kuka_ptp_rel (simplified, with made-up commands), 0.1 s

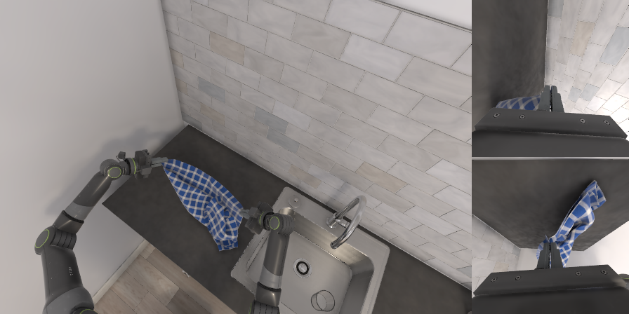R joints 62 -8 57 43 -92 -64, 661 109 327, 6 71 -71, -99 -4 -12, 2. L joints 20 67 85 95 -48 -110, 635 501 391, 83 -35 -42, 45 0 89, 2. Torso joints 760. Camera 313 -25 1267, 49 28 -83, 56 -83 6

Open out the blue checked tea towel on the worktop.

R: PTP_REL {A1 0.63, A2 0.94, A3 2.01, A4 1.82, A5 0.01, A6 1.45}
R: GRIP(4.9)
L: PTP_REL {A1 1.52, A2 0.76, A3 0.09, A4 -0.15, A5 -0.41, A6 -0.39}
L: GRIP(0.0)
